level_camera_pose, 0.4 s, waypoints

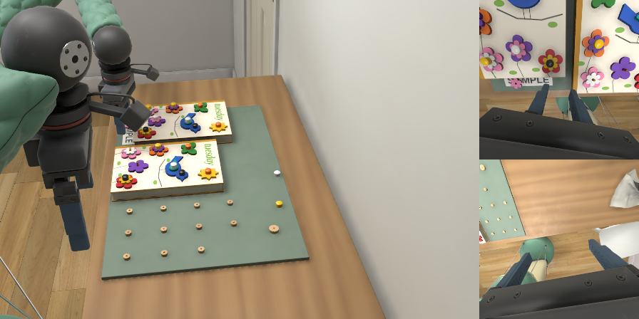R -201 433 536, 0 100 0, 18 0 -98, 110. L -295 696 1188, 0 100 0, -13 0 -99, 39. Camera 775, -1 56 83, 100 1 0
R450608384500600500518500402110 L426674547500600500487500401039

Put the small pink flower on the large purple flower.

L422677572500600500490500401039
